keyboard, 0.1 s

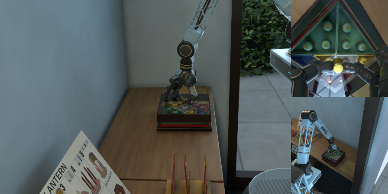R 146 651 1539, -7 99 10, -60 -13 79, 19, tips 0 -25 158, 30 95 176, 0 17 159, -30 105 172. Base. Camera 1551, -2 37 93, 100 6 0

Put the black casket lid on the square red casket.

> f1 x15
